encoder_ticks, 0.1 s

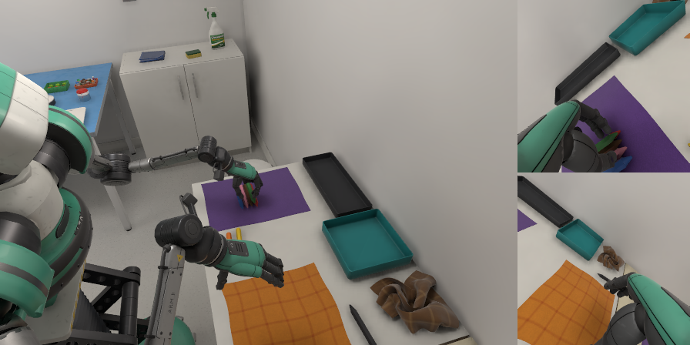R joints 54 50 -44 134 41 -98 60, 444 -143 204, 0 0 -100, 100 0 0, 96, tips 15 -12 123, 21 106 124, 4 106 125, -13 107 122, -28 104 102. L joints 18 37 -12 111 27 -75 21, 521 269 57, 0 1 -100, -100 2 0, 26, tips 15 -26 125, 23 -67 126, 7 -67 125, -10 -40 66, -21 -39 60. Torso joints 237. Base. Camera 403 -542 802, 15 77 -63, 97 -24 -5
2664,2618,1543,3574,2520,929,2730,96,15,-12,123,21,106,124,4,106,125,-13,107,122,-28,104,102,2248,2467,1914,3314,2353,1198,2287,26,15,-26,125,23,-67,126,7,-67,125,-10,-40,66,-21,-39,60,237,0,0,2048

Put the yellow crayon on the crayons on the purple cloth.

2664,2618,1543,3574,2520,929,2730,96,15,-12,123,21,106,124,4,106,125,-13,107,122,-28,104,102,2240,2444,1882,3356,2317,1176,2320,26,15,-26,125,23,-67,126,6,-68,125,-10,-40,66,-21,-40,60,237,0,0,2048
